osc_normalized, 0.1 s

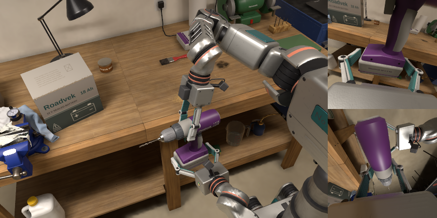R 451 -262 203, 28 16 -95, -11 98 13, 54. L 432 -276 46, 11 -97 -23, -99 -12 -1, 134. Camera 667 284 886, -18 -69 -70, -94 32 -7

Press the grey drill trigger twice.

[0.000, 0.000, 0.000, 0.000, 0.000, 0.000, 0.37, -0.023, 0.013, 0.146, -0.095, -0.012, -0.002, -0.86]
